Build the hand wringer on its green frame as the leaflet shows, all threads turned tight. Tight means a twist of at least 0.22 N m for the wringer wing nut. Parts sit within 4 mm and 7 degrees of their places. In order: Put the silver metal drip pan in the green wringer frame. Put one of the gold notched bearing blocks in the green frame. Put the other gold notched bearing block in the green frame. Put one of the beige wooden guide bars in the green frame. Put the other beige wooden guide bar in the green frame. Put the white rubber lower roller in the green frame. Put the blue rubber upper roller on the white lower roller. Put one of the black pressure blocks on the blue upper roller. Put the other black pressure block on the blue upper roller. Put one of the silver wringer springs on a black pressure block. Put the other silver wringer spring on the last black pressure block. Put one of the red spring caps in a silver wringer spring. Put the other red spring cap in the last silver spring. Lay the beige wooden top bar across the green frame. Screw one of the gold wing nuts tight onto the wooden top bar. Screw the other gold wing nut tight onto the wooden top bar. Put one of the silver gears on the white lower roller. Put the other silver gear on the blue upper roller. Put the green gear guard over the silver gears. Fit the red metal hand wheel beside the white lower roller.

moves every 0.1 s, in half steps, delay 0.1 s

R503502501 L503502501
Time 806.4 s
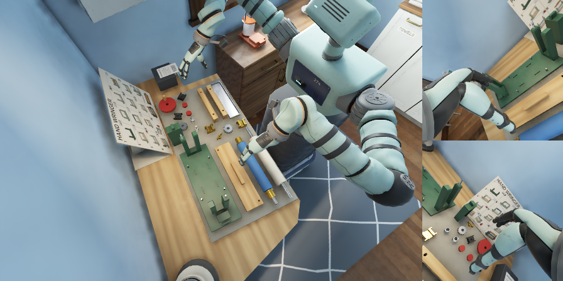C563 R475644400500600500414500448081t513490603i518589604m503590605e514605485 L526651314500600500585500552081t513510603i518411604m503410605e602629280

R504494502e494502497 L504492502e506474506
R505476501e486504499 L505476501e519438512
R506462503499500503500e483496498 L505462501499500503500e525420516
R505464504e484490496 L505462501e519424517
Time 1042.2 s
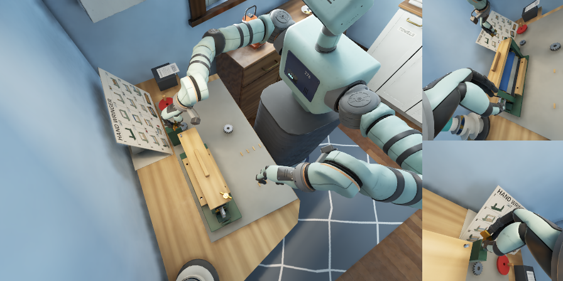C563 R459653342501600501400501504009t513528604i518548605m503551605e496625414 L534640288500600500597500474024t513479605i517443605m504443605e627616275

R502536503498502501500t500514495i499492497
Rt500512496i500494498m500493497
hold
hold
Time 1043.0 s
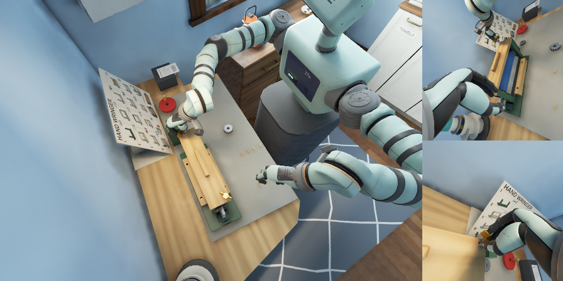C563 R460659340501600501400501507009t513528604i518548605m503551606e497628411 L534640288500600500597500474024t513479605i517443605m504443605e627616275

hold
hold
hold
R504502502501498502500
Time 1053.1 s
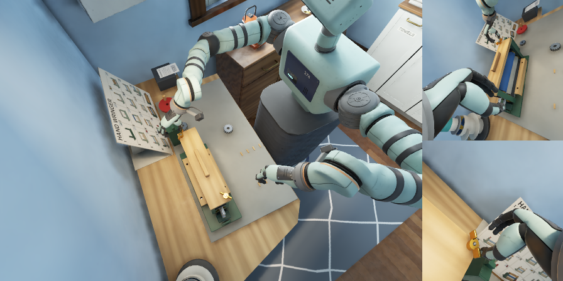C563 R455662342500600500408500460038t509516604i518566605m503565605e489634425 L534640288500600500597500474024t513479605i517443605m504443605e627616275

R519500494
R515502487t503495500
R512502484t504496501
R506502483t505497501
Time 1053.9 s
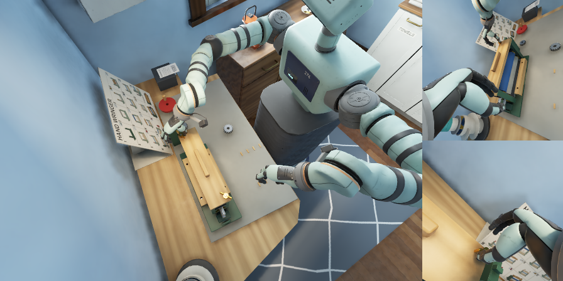C563 R457662336500600500408500460046t511507605i518566605m503565605e492633419 L534640288500600500597500474024t513479605i517443605m504443605e627616275

R482502497t504506500
R480502502t503507500
R482500508500496500500t502508500
R484500512500492500500t500509500
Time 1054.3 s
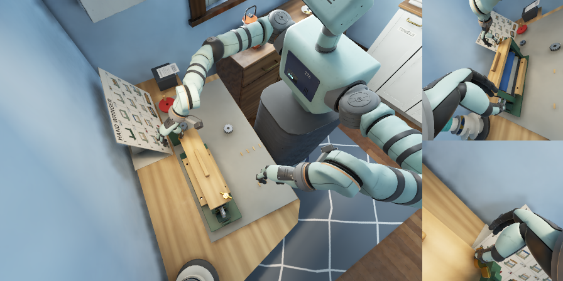C563 R453662335501600500408501460045t516508605i518566605m503565605e493633416 L534640288500600500597500474024t513479605i517443605m504443605e627616275

R487502517499488503500t499509500
R491502521499484503500t497508499
R497502523500482500500t496507499
R506502522500482500500t494504499
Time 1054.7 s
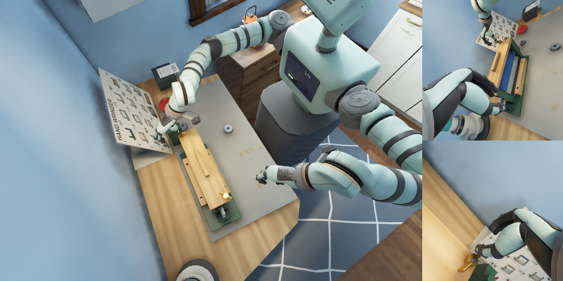C563 R451662337500600500413500451037t519516604i518566605m503565605e492634420 L534640288500600500597500474024t513479605i517443605m504443605e627616275

R510502522500482500500t493501500
R515502519500482500500t492497500
R521502513500480500500t493495501
R526502508500480500500t495492501
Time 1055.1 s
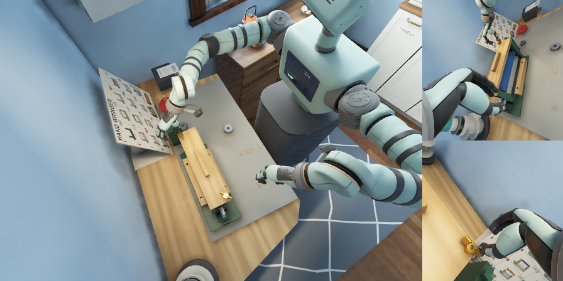C563 R453662340499600500421500439032t513522603i518566605m503565605e489636426 L534640288500600500597500474024t513479605i517443605m504443605e627616275

R526502501499482498500t497491501
R525502495499482498500t499490501
R522502490500482500500t501491500
R520502486500482500500t503492500
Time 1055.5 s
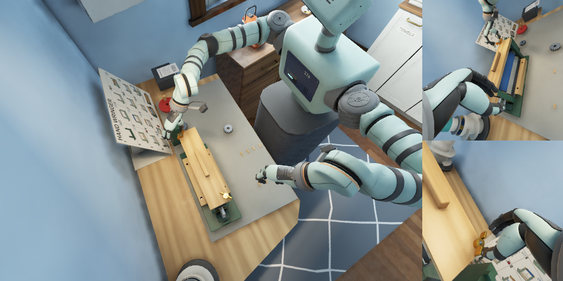C563 R458662340500600500430500428038t507515604i518566605m503565605e488638428 L534640288500600500597500474024t513479605i517443605m504443605e627616275

R515502482500482500500t505494500
R510502481500482500500t506496500
R504500479500482500500t507499501
R498500480500482500500t507501501
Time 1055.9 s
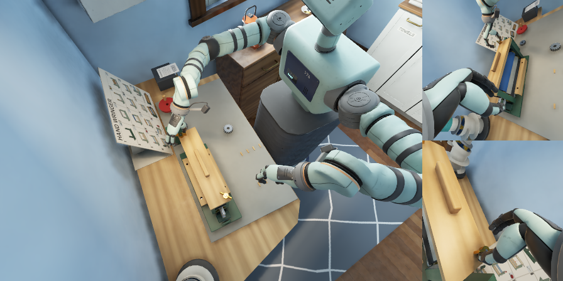C563 R460663335500600501441500419046t509507604i518566605m503565605e489638425 L534640288500600500597500474024t513479605i517443605m504443605e627616275

R493502483498484501500t507504501
R489502488498484501500t506507500
R485502495500482500500t504510500
R484502500500482500500t502511500
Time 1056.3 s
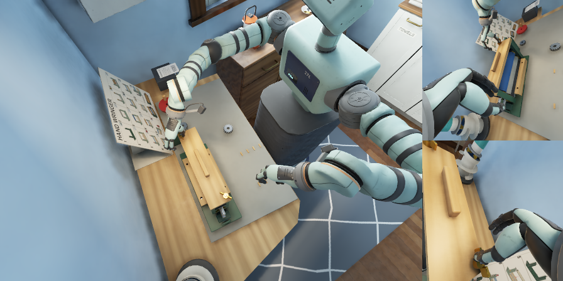C563 R458663332500600500453500412049t516505605i518566605m503565605e491639420 L534640288500600500597500474024t513479605i517443605m504443605e627616275

R487502505498486501500t499512500
Rt496511499
R496502505t495509499
Rt494506499
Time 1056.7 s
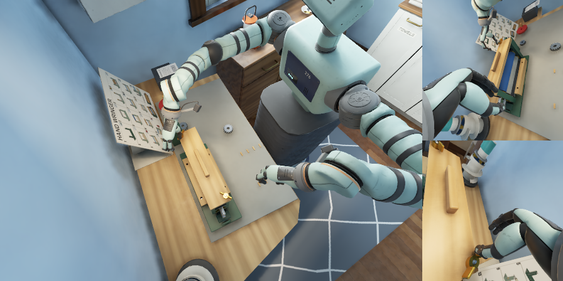C563 R456663331500600500460500408038t518515604i518566605m503565605e492639419 L534640288500600500597500475024t513479605i517443605m504443605e627616275

Rt494503500
Rt494501500
Rt494499500
Rt495498500
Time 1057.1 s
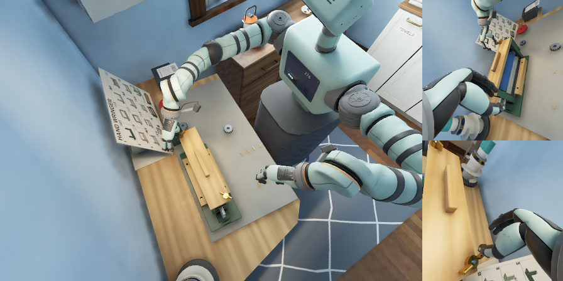C563 R456663331500600500460500408035t514518604i518566605m503565605e492639419 L534640288500600500597500474024t513479605i517443605m504443605e627616275

Rt495497500
Rt496496500
Rt496496500
Rt497495500
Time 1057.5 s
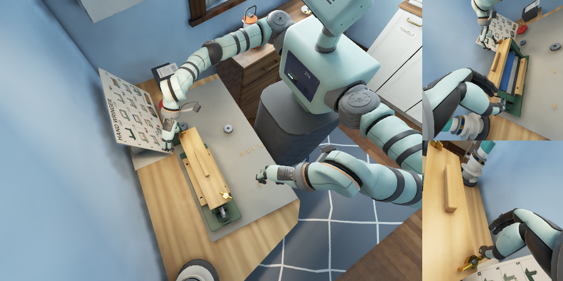C563 R456663331500600500460500408036t512517604i518566605m503565605e492639419 L534640288500600500597500474024t513479605i517443605m504443605e627616275

Rt498495500
Rt498494500
Rt499494500
Rt499494500
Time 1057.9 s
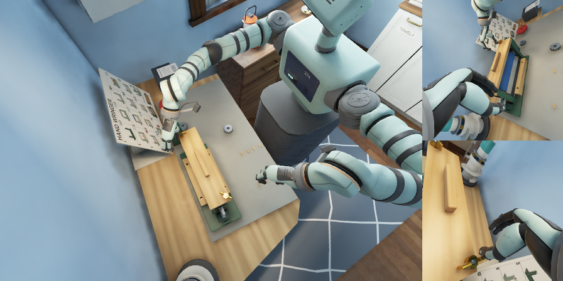C563 R456663331500600500460500408037t511516604i518566605m503565605e492639419 L534640288500600500597500474024t513479605i517443605m504443605e627616275

Rt500494500
Rt500493500
R508500502500496500500
R524500489500484500500
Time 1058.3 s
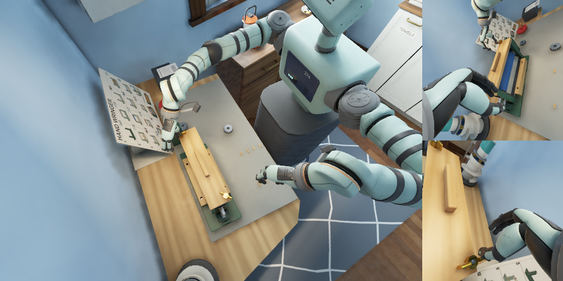C563 R456663331500600500460500408040t512514604i518566605m503565605e492639419 L534640288500600500597500474024t513479605i517443605m504443605e627616275

R542500485500472500500t500495501
R559502506500468500500t501501501
R558506533500468500500t501504500
R529508562499470498500t501505500
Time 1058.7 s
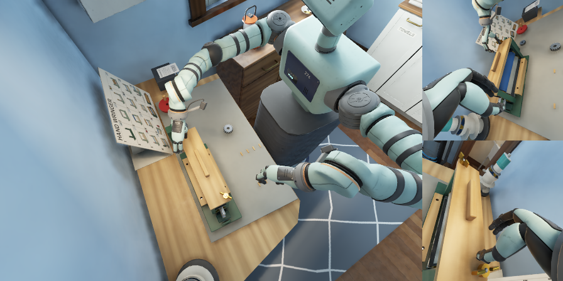C563 R466663331499600500480500402044t512509605i518566605m503565605e492641419 L534640288500600500597500474024t513479605i517443605m504443605e627616275

R495508572501468497500t501502500i500496500m500496500
R467508547502468499500t501505500i500495500m500495500
R461508516502472499500t500505500m500495500
R479506503500484500500t500505500i500496500m500495500
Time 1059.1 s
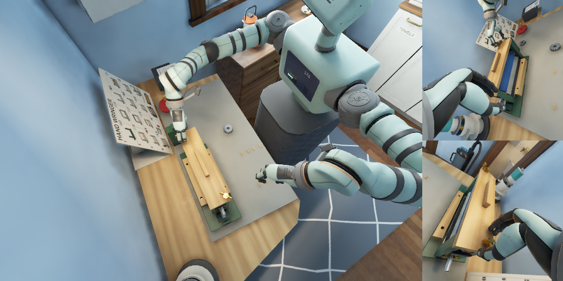C563 R463664341500600500504500400036t513514605i518562605m503562605e489645428 L534640289500600500597500474024t513479605i517443605m504443605e627616275

R497504502500500500500t500505500i500496500m500495500
R502502503500518500500t500505500i500496500m500495500
R501500506500530500500t500505500i500496500m500495500
R500500504500536500500t500505500i500496500m500495500
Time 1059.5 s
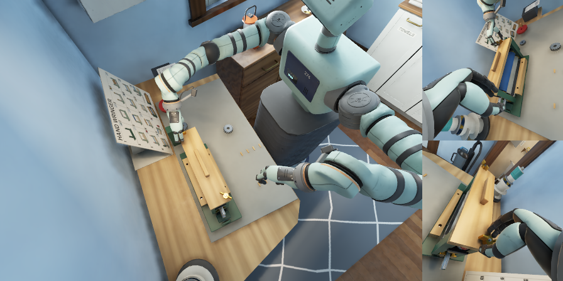C563 R461665341500600500499500400025t513519605i518558605m503556605e489645427 L534640288500600500597500474024t513479605i517443605m504443605e627616275

R501500502500536500500t500505500i500496500m500495500
R503502501498534501500t500505500i500496500
R501502502498534501500t500505499i500496500m500500499
R499500503500534500500t500505500i500496500e498478504
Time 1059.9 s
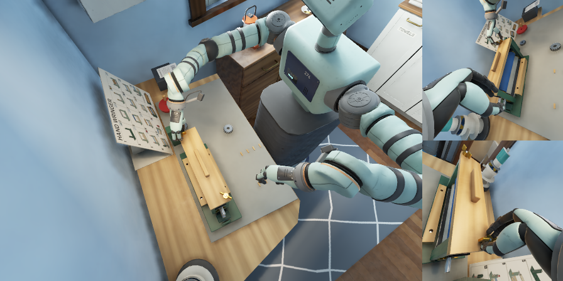C563 R461665341500600500472500404016t513525605i518553605m503553606e488644430 L534640288500600500597500474024t513479605i517443605m504443605e627616275

R500500504500534500500t500501499i500496500
R500502504500536500500i500496500
R499502503500536500500t500505498i500497499m500497499
R499500503500534500500t501514496i500493497m500494498
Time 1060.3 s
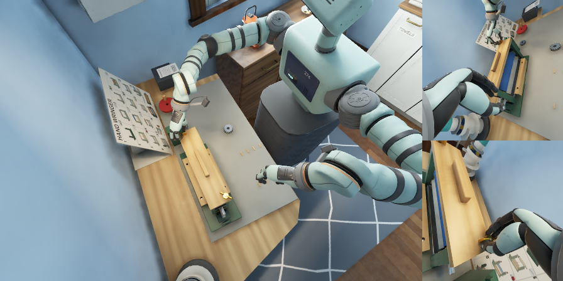C563 R461665341500600500447500415015t513525604i518550606m503555605e487641431 L534640288500600500597500474024t513479605i517443605m504443605e627616275

R499500503500534500500t502521493i499489495m500492497
R500500504500534500500t502521493
R499500503500536500500
R499500503500536500500t501518493
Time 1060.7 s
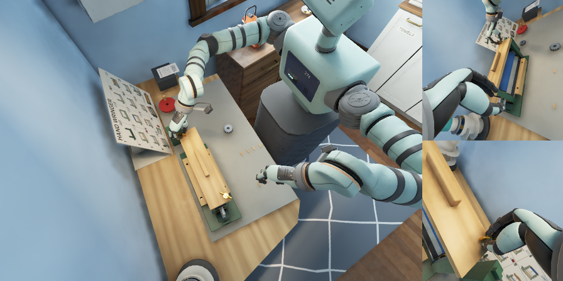C563 R461665340500600500427500432010t513528604i517549604m503553605e488639430 L534640288500600500597500474024t513479605i517443605m504443605e627616275

R498500504498534501500i500490496
R498500504498534501500
R498500504500534500500
R498500504502534499500
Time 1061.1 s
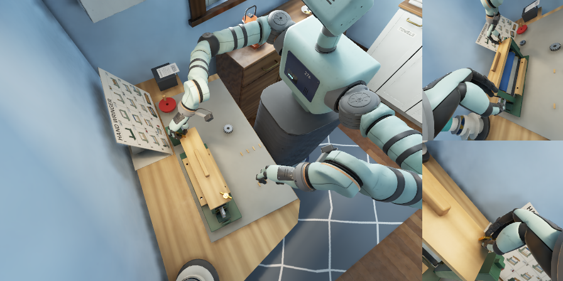C563 R461665340500600500411500454009t514529604i518548604m503552605e489636426 L534640288500600500597500474024t513479605i517443605m504443605e627616275

R498500504500536500500
R498500504500536500500
R499500505501534502500
R499500505501534502500
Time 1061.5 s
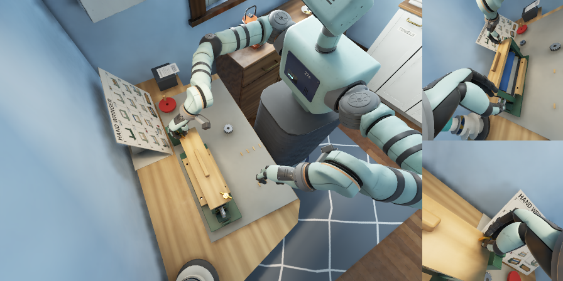C563 R461665340500600500402500480009t514528604i518547604m503552605e491633421 L534640288500600500597500474024t513479605i517443605m504443605e627616275

R499500505500530500500
R499500505500518500500
hold
hold
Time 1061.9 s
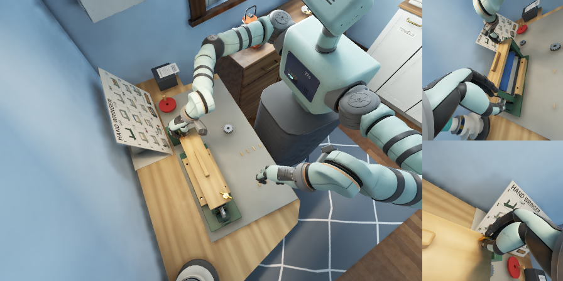C563 R461665340500600500400500497009t513528604i518547604m503552605e494631416 L534640288500600500597500474024t513479605i517443605m504443605e627616275

Rt500512496i499495498m501496499
Rt500503500i500499500m500499500
R500496504t500499500i500501500m500501500
R500496504t500499500i500501500m500502500
R502494508t500499499i500502500m500503500
R501492511t500499499i500503500m500503500
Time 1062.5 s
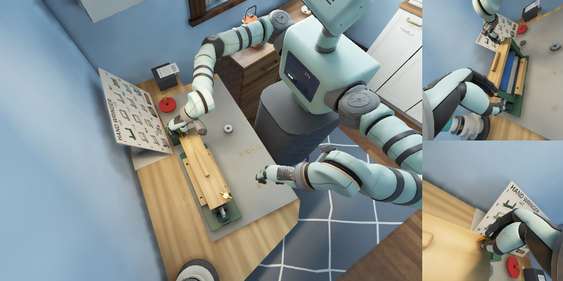C563 R460664340500600500400500497013t513525605i518549604m503553605e494631416 L534640288500600500597500474024t513479605i517443605m504443605e627616275

R499494505t500494499i500508500m500507500
R495496499500496500500t499488500i500514501m500512500
R490500494500484500500i500513501m500510501
R489502493500470500500m500506500
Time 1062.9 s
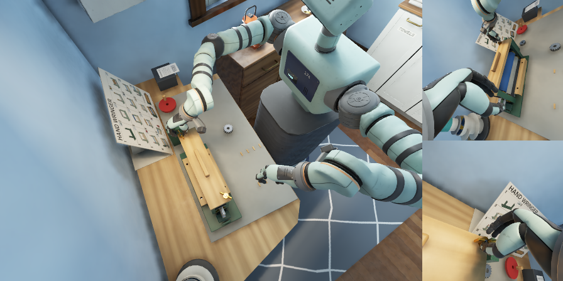C563 R459663341500600500400500496025t513521604i518556605m503560605e494630416 L534640288500600500597500474024t513479605i517443605m504443605e627616275

R492500491500464500500i499504500
R499500489500464500500
R500502488499464498500
R499502487497464499500
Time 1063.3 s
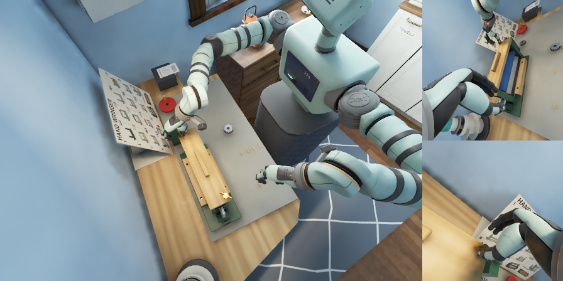C563 R458663338500600501404500471040t512513604i518565605m503566605e493632418 L534640288500600500597500474024t513479605i517443605m504443605e627616275

R499500487498464501500
R499502489500464500500t502503500
R497502490500464500500t503504500
R497502490498464501500t503505500
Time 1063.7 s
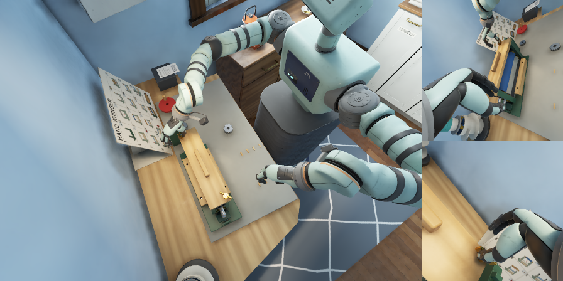C563 R457663334500600501416501446044t511509604i518565605m503566605e492635419 L534640288500600500597500474024t513479605i517443605m504443605e627616275

R498502492498464501500t503507500
R496502498500464500500
R497502499500464500500t500508500
R497502499499464498500
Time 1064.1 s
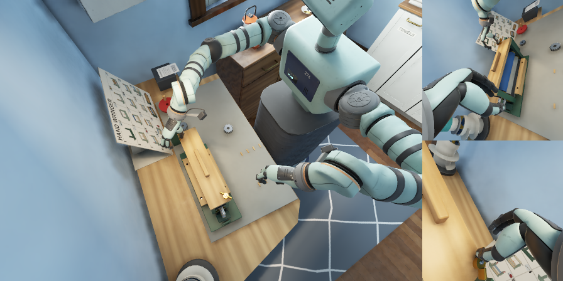C563 R457663332500600501435500424043t515510605i518565605m503566605e491637420 L534640288500600500597500474024t513479605i517443605m504443605e627616275

R498502501499464498500t497507500
R498502504500466500500
R499502505500480500500t496504499
R500502504t495501499
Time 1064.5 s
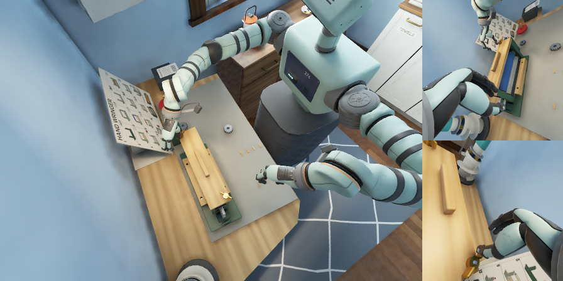C563 R456663331500600500458500409037t516516605i518565605m503566605e492638419 L534640288500600500597500474024t513479605i517443605m504443605e627616275

R500502504500498500500
Rt495498500
Rt495497500
Rt496496500
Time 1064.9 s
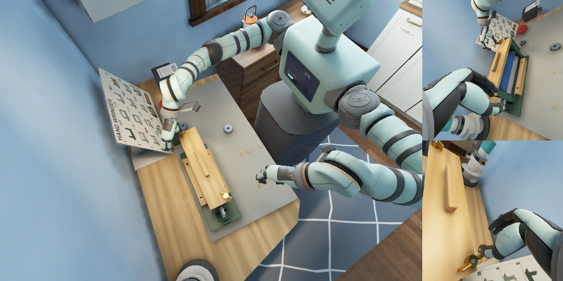C563 R456663331500600500461500408035t514518604i518565605m503566605e492639419 L534640288500600500597500474024t513479605i517443605m504443605e627616275

Rt496496500
Rt497495500
hold
R503500505t498495500
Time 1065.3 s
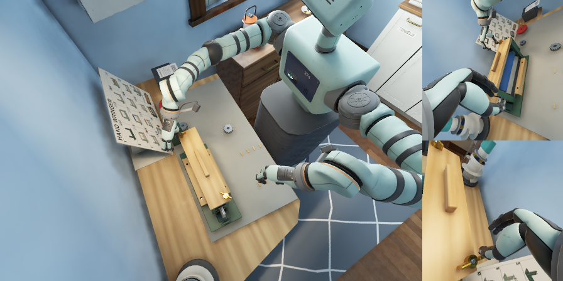C563 R456663331500600500461500408037t512516604i518565605m503566605e492639419 L534640288500600500597500474024t513479605i517443605m504443605e627616275

Rt498494500
R507500500500496500500
R525500488500484500500t499494500
R544502484498474501500t499495500
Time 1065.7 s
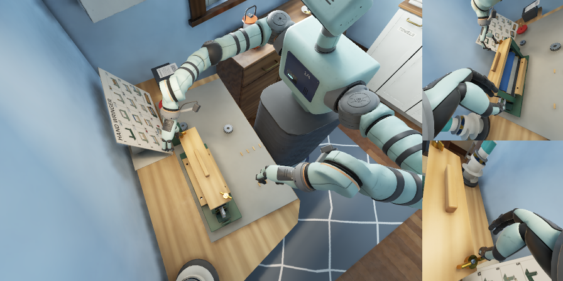C563 R456663331500600500462501408039t511514604i518565605m503566605e492639418 L534640288500600500597500474024t513479605i517443605m504443605e627616275

R559502506498470501500t502500500
R558504533500468500500t502502500
R528508565501468497500
R493510573501468497500t501504500i500496500m500497500
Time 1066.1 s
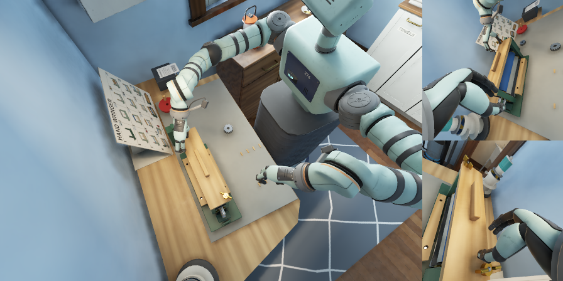C563 R467663332499600500483500402042t511511604i518565605m503566605e490642422 L534640288500600500597500474024t513479605i517443605m504443605e627616275

R469508546502468499500t501505500i500495500m500495500
R463508516502472499500t501505500
R479506503500484500500t500504500i500495500m500496500
R497504502500500500500t500504500i500495500m500496500
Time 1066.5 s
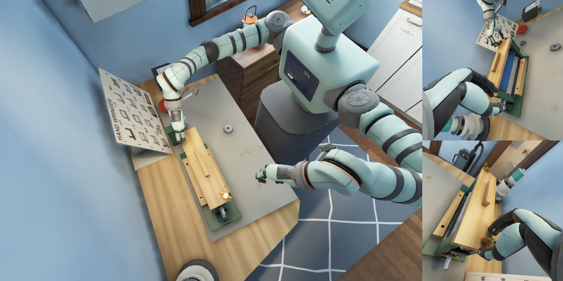C563 R462664341500600500506500400034t512515604i517561605m503562605e489645427 L534640289500600500597500474024t513479605i517443605m504443605e627616275

R502502503500518500500t500504500i500495500m500496500
R500500504500530500500i500495500m500496500
R500500504500534500500t500504500i500495500m500496500e496486514
R501500502498536501500i500495500m500496500
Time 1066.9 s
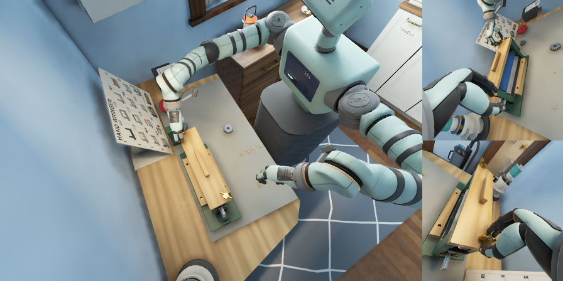C563 R461665341500600500496500400025t513519604i517555605m503557605e489645428 L534640288500600500597500474024t513479605i517443605m504443605e627616275

R501500502498536501500t500504500i500495500m500496500
R503502501500534500500t500504500i500495500m500495500
R501502502500534500500t500504500i501500500m500501500
R500502504500534500500t500504500i500501500m500501500
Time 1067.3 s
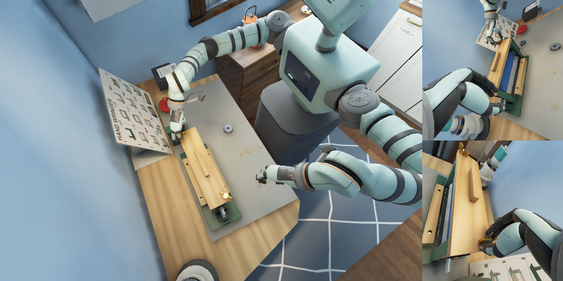C563 R461665341500600500469500405017t513523604i518550606m503554605e488643431 L534640288500600500597500474024t513479605i517443605m504443605e627616275

R500502504500534500500t501504499i500496499m500497499
R499502503500534500500t501510497i499490497m500493498
R499502503500536500500t502517494i499485495m500490497
R502502503500536500500t502517494i499486494
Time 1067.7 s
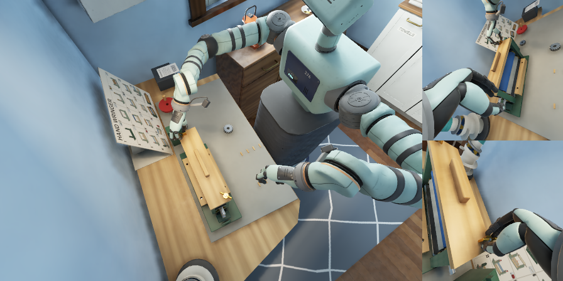C563 R461665341500600500445500416013t513526604i518549606m503554605e488641431 L534640288500600500597500474024t513479605i517443605m504443605e627616275

R500500504500534500500t502517494i499487495m501492497
R499500505500534500500
R500500504500534500500t501517494
R500500504500534500500
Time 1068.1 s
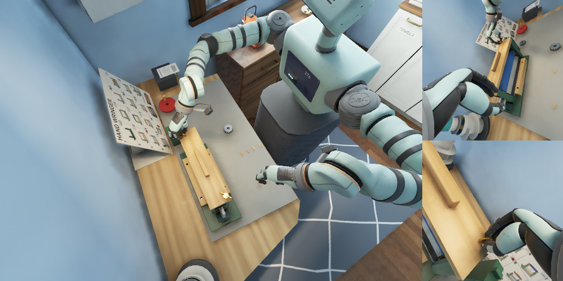C563 R461665340500600500425500434009t513527604i518547605m504551605e488638429 L534640288500600500597500474024t513479605i517443605m504443605e627616275

R500500504500536500500
R500500504500536500500
R499500505500534500500
R499500505500534500500
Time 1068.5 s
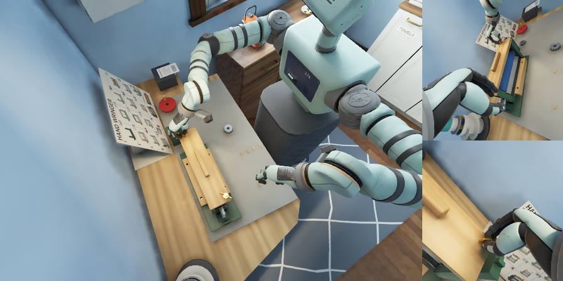C563 R461665340500600500410500457009t512527604i518546605m504552605e490635425 L534640288500600500597500474024t513479605i517443605m504443605e627616275

R500500504500536500500
R500500504501536502500
R501500506501534502500
R501500506500530500500
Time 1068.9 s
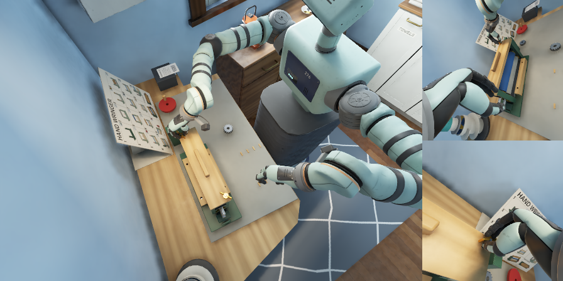C563 R461665340500600500401500483009t512527604i518546605m504551605e492632419 L534640288500600500597500474024t513479605i517443605m504443605e627616275

R501500506500516500500
R501500506500504500500
hold
hold
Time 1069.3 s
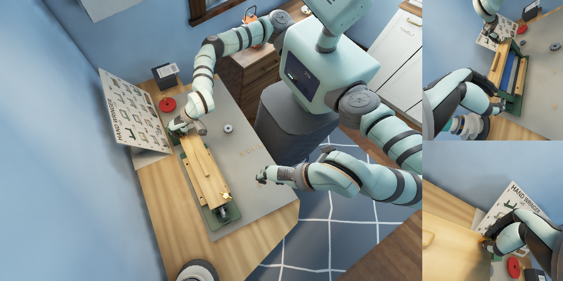C563 R460665340500600500400500497009t512527604i518546605m504551605e494631416 L534640288500600500597500474024t513479605i517443605m504443605e627616275

Rt502512496i499493497m500495498
Rt500503499i500498499m500499499
R503496505t500499500i500501500m500501500
R503494505t500499500i500501500m500502500
R502494508t500498500i500501500m500502500
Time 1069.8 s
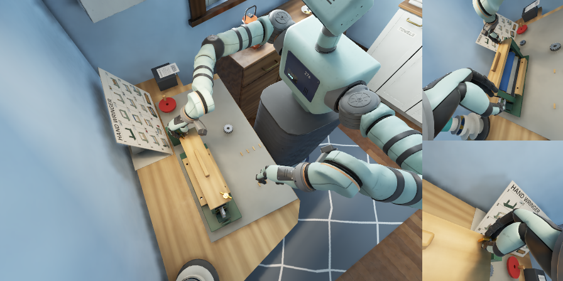C563 R460665340500600500400500497012t513526604i518548605m504552605e494631416 L534640288500600500597500474024t513479605i517443605m504443605e627616275

R501492511t500498500i500502500m500503500
R500494507t500493500i500509499m500507500
R496496500500498500500t500488500i500517499m500513499
R490498494500484500500i500515500m500512500
